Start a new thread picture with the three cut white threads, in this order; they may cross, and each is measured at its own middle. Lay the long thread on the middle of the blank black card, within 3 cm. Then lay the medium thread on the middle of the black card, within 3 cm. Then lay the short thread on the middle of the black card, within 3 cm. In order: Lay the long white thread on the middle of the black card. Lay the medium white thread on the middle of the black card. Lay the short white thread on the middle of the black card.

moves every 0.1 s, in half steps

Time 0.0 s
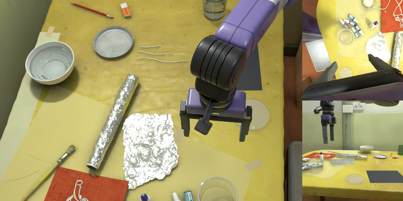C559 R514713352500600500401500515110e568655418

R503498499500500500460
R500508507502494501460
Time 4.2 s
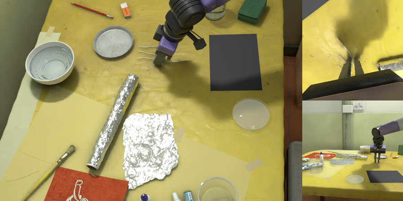C559 R479760442465593512469500405013e583674455

hold
hold
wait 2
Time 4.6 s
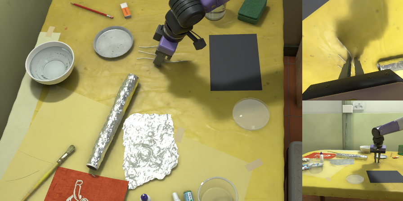C559 R479760442465593512469500405013e583674455

hold
R501496498500500500486
hold
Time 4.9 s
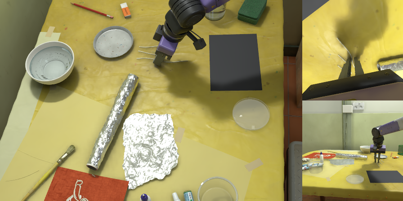C559 R479760441465593512469500405013e583674455

hold
hold
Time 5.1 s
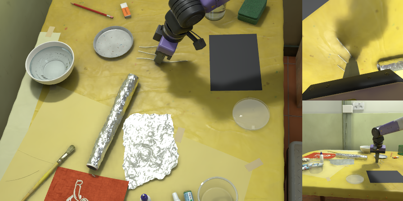C559 R479760441465593512469500405000e583674455

R502496501
R502488501
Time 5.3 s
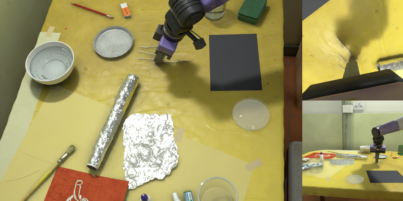C559 R479760441465593512469500405000e583674455

R502474501
R502456501
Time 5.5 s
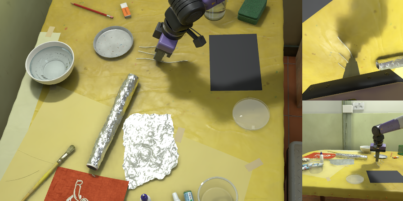C559 R479756442465593512469500405000e583672456

R503448499
R501454498
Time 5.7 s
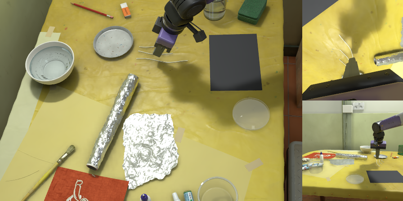C559 R479751442465593512469500405000e583669458

R501464498
R501480498
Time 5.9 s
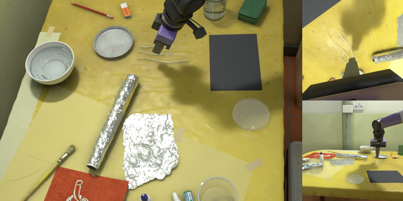C559 R479748442465593512469500405000e583667458

hold
R501496498
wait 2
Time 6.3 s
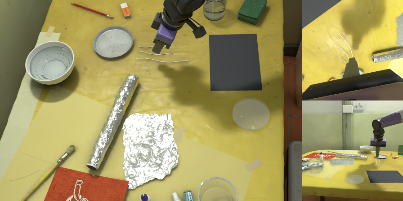C559 R479748442465593512469500405000e583667458

hold
R503496499
R503494499
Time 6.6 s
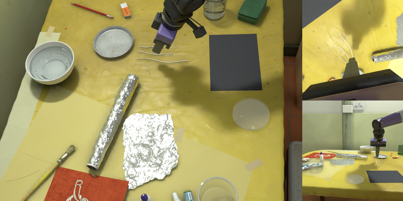C559 R479748442465593512469500405000e583667458

R503494499
hold
hold
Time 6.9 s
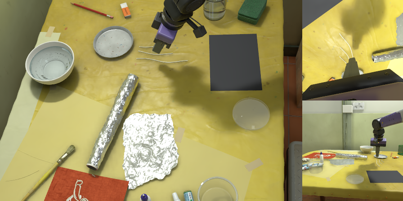C559 R479747441465593512469500405000e583666459

R503512499497498493518
R503528499495498485500
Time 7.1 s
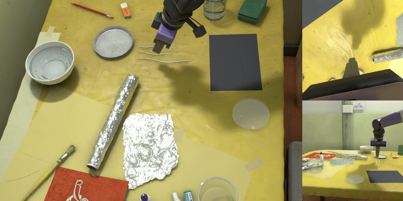C559 R479748442465593511469500405000e583667458

R502538497494496482500
R504542498494496482500
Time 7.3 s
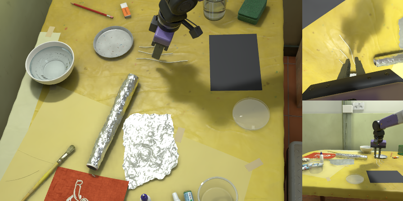C559 R479752441471595509470500405018e580669452

R504538498497498486500
R502526497497498489500
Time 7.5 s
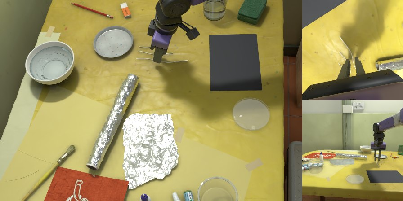C559 R480757441478597506471500404018e577672446

R503516499
R503508499
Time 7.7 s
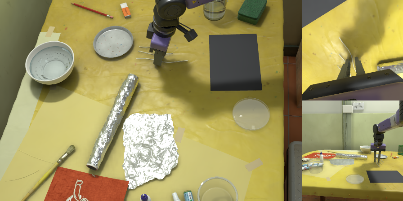C559 R480760441481598505472500404018e576673441

R502502501
hold
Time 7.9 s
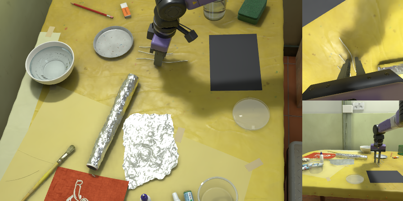C559 R480761441481598505472500404018e576673441

hold
R501498498500500500482
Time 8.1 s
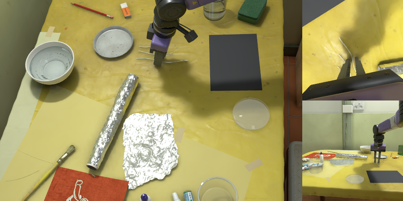C559 R480761441481598505472500404018e576673441

hold
hold
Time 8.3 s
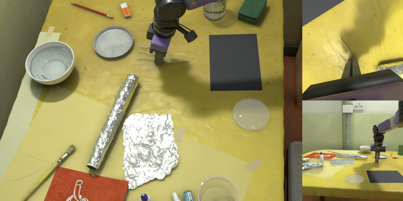C559 R480761441481598505472500404000e576673440

R503496499
R503496499
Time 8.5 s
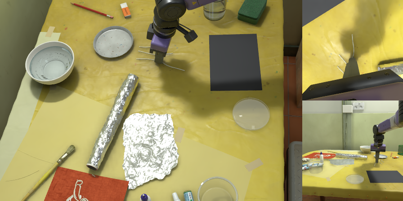C559 R480761441481598505472500404000e576673441

hold
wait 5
R503494499
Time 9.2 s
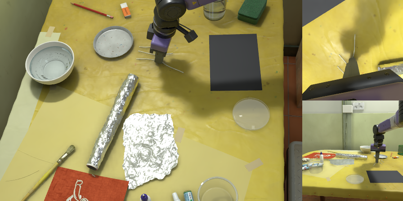C559 R480761441481598505472500404000e576673441

R503488499
R500478500
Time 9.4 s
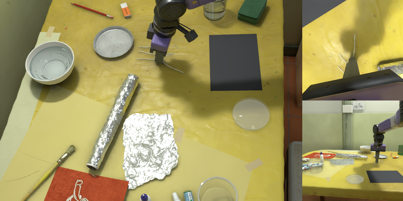C559 R480760441481598505472500404000e576673442

R500470500
R501466498
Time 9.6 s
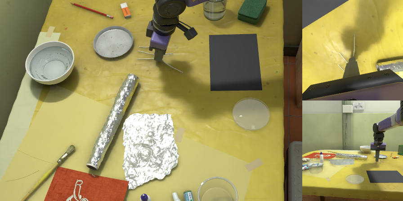C559 R480757441481598505472500404000e576671443

R503468499
R503480499
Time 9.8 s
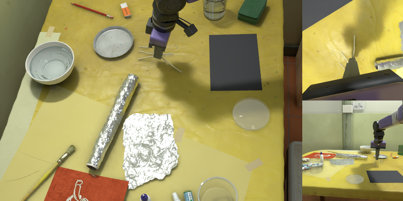C559 R480754441481598505472500404000e576670444

hold
hold
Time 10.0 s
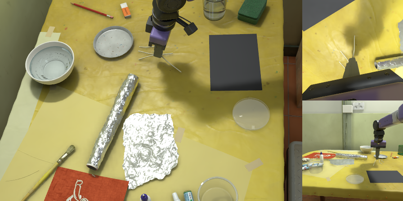C559 R480753441481598505472500404000e576669444

R515484498
R534472498
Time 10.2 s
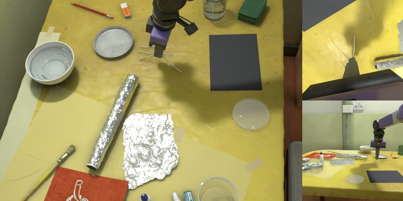C559 R481752441481598505472500404000e577669447

R557464500500506500500
R579466494501512498500
